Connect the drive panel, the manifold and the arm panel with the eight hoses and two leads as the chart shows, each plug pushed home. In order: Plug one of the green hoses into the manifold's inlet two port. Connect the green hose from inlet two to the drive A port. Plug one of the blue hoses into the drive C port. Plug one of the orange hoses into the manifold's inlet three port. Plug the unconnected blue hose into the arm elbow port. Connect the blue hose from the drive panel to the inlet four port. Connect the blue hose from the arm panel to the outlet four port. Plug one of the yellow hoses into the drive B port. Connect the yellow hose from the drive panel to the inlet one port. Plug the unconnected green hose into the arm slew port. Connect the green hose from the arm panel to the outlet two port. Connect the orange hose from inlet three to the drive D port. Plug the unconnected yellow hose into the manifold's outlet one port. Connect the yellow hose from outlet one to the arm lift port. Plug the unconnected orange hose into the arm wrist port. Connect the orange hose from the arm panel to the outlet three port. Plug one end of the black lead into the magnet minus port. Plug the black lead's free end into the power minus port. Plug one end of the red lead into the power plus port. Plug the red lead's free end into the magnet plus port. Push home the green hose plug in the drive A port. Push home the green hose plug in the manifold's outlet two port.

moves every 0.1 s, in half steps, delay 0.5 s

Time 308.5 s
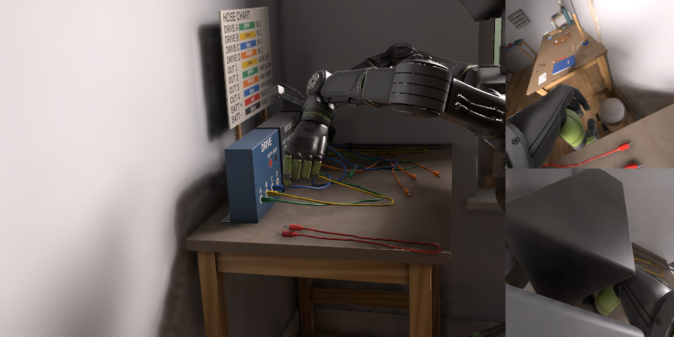C515 R538610726479598504541505591001t516535605i519556607m507545562r490543555l478542551e608542720 L510585558477597508532500595009t517470607i518436608m506457574r490460566l479460560e565533513

R492496502
R490496501
R490496501
R492496502
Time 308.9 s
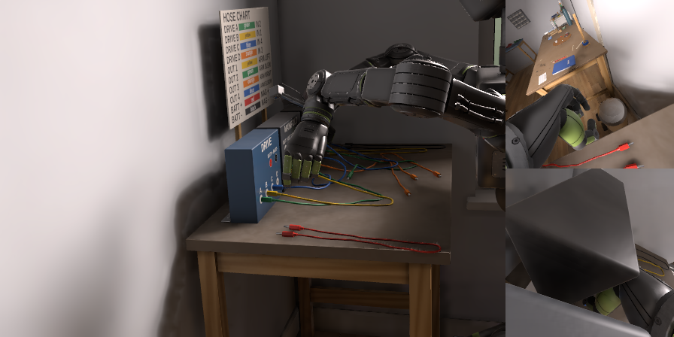C515 R538610726479598504541505591001t516535605i519556607m507545562r490543555l478542551e608543720 L510585558477597508532500595009t517470607i518436608m506457574r490460566l479460560e565533513

hold
hold
R501496498
R506496497
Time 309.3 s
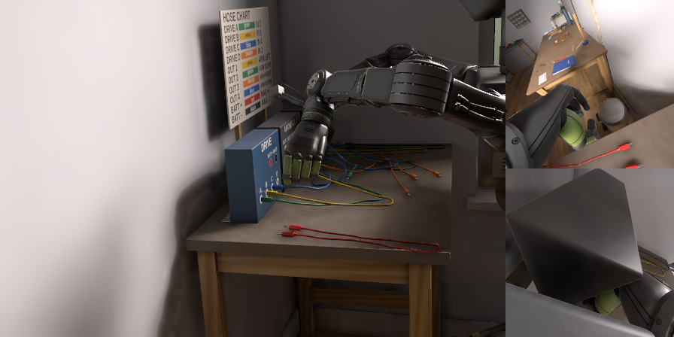C515 R537610726479598504541505591001t516535605i519556607m507545562r490543555l478542551e607543720 L510585558477597508532500595009t517470607i518436608m506457574r490460566l479460560e565533513

R506496497
hold
hold
R503496499501500503500t503510495i502489494
Rt501504498i501496498
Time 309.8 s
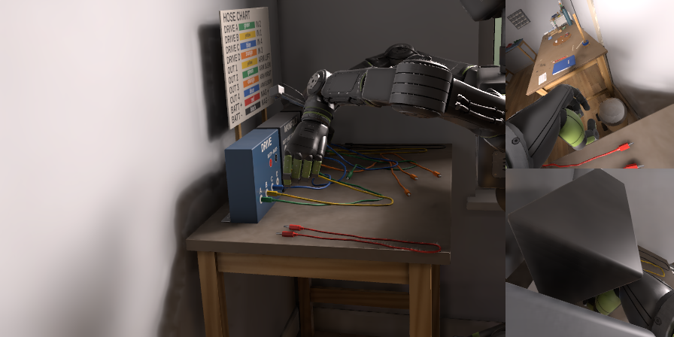C515 R537610726479598504541505591001t516535605i519556607m507545562r490543555l478542551e607543720 L510585558477597508532500595009t517470607i518436608m506457574r490460566l479460560e565533513

R501496498501500503500t500499500i500501500
Rt500496501i500503500
R502496501500500500500t499495501i499504499
R502492501499500497500t500494500i499506499m500499505r500498504l501498504
